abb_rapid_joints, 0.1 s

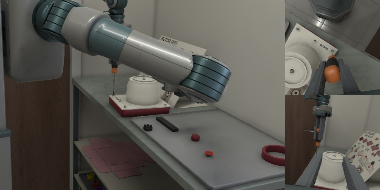R joints 63 67 -90 115 5 30 -122, 520 -138 198, 19 98 -5, 98 -19 0, 50. L joints 120 35 -123 123 104 -65 104, 496 162 197, 0 0 -100, -44 90 0, 29. Torso joints 766. Base. Camera -430 -1273 554, 58 76 -28, 81 -59 5
T_ROB_R: MoveAbsJ [62.6,66.6,-90.3,115.1,5.3,30.3,-121.9], vmax, fine, tool0;
T_ROB_R: g_MoveTo 50.4;
T_ROB_L: MoveAbsJ [119.8,34.7,-122.6,123.0,103.7,-65.3,104.2], vmax, fine, tool0;
T_ROB_L: g_MoveTo 28.5;
Set_torso [766.1];
Set_base [0.0,0.0,0.0];

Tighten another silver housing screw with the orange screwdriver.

T_ROB_R: MoveAbsJ [62.6,66.6,-90.3,115.1,5.3,30.3,-121.8], vmax, fine, tool0;
T_ROB_L: MoveAbsJ [117.5,35.4,-120.0,122.9,102.5,-67.3,71.7], vmax, fine, tool0;
T_ROB_L: g_MoveTo 18.6;
Set_base [0.0,-0.1,0.0];
